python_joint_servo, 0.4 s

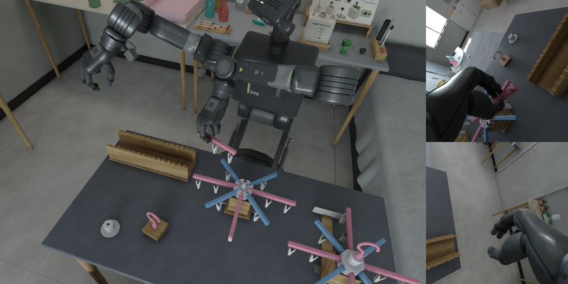R joints 157 63 -120 98 78 -105 55, 466 -458 340, -17 -16 -97, 77 -63 -4, 23, tips 15 28 125, 24 66 126, 6 66 125, -10 40 66, -22 39 60. L joints 133 -1 -96 105 83 -84 86, 413 -106 217, 5 19 -98, -96 29 1, 7, tips 15 -36 124, 23 -58 125, 6 -58 125, -10 -42 56, -22 -42 51. Torso joints 171. Base. Camera 1001 114 861, -64 -23 -73, -39 92 6
right.servo_j([2.744, 1.101, -2.086, 1.702, 1.363, -1.828, 0.966])
right.gripper.move(0.023)
right.move_thumb(0.015, 0.028, 0.125)
right.move_index(0.024, 0.066, 0.126)
right.move_middle(0.006, 0.066, 0.125)
right.move_ring(-0.010, 0.040, 0.066)
right.move_little(-0.022, 0.039, 0.060)
left.servo_j([2.319, -0.012, -1.682, 1.826, 1.443, -1.465, 1.500])
left.gripper.move(0.007)
left.move_thumb(0.015, -0.036, 0.124)
left.move_index(0.023, -0.058, 0.125)
left.move_middle(0.006, -0.058, 0.125)
left.move_ring(-0.010, -0.042, 0.056)
left.move_little(-0.022, -0.042, 0.051)
torso.move(0.171)
base.move(0.000, 0.000, 0.000)

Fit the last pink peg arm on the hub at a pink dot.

right.servo_j([2.743, 1.101, -2.087, 1.703, 1.362, -1.827, 0.967])
right.gripper.move(0.024)
right.move_ring(-0.010, 0.041, 0.065)
left.servo_j([2.257, -0.049, -1.647, 1.749, 1.513, -1.788, 1.841])
left.gripper.move(0.000)
left.move_thumb(0.017, -0.056, 0.117)
left.move_index(0.021, -0.048, 0.122)
left.move_middle(0.005, -0.048, 0.120)
left.move_ring(-0.011, -0.042, 0.057)
left.move_little(-0.021, -0.041, 0.052)
